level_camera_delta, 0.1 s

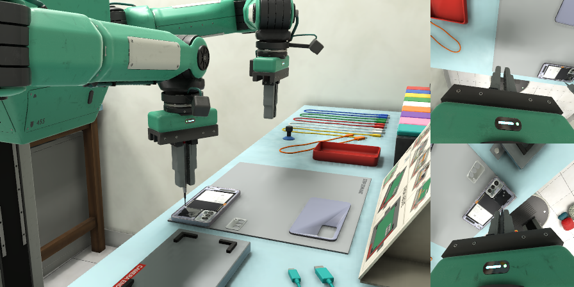R -52 275 784, 1 100 0, -85 1 -53, 8. L 120 206 1019, 0 100 0, -40 0 -92, 8. Base. Camera 337, 0 26 97, 100 0 0

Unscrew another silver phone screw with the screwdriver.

R500507501500438501492 L500500500500500500501 B500500500
